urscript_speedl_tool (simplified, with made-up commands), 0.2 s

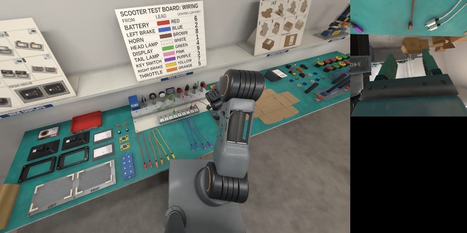R 316 634 409, 49 73 -47, 70 -1 71, 60. Base. Head 0 55. Camera 1559, 0 82 57, 100 0 0

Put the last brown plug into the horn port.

speedl(in_tool([-0.048, 0.009, 0.056, -0.04, -0.38, -0.06]), a=5)
rq_move(92)
set_base([0.000, 0.000, 0.00])
set_head([0.00, 0.00])
